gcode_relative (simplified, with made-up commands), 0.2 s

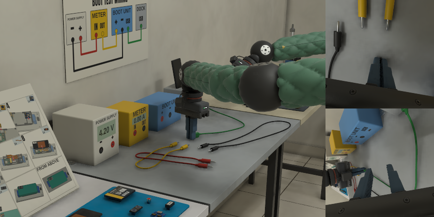R 753 -527 871, 59 48 -65, -21 -68 -70, 30. L 839 -289 775, 0 0 -100, 85 -53 0, 3. Base. Camera 587 1404 1349, 19 -94 -27, -98 -20 1

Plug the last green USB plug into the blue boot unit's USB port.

T2 G91 G1 X0.0 Y0.0 Z0.0 A0.0 B0.0 C0.0 S0.2
